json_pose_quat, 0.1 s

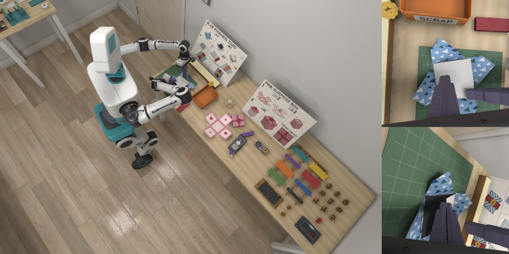R 455 31 45, 67 28 -69, 64 26 72, 0. L 533 13 78, -9 -22 -97, -91 -37 17, 0. Base. Camera -11 -877 1634, 22 30 -93, 86 -50 4
{"right": {"position": [0.455, 0.031, 0.045], "rotation": [0.218, 0.511, 0.764, 0.328], "gripper": 0.000}, "left": {"position": [0.533, 0.013, 0.078], "rotation": [0.117, 0.826, -0.550, 0.022], "gripper": 0.000}, "base": [0.000, 0.000, 0.000]}

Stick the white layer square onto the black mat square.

{"right": {"position": [0.451, 0.030, 0.030], "rotation": [0.197, 0.520, 0.775, 0.301]}, "left": {"position": [0.520, 0.014, 0.047], "rotation": [0.101, 0.828, -0.551, 0.011]}}
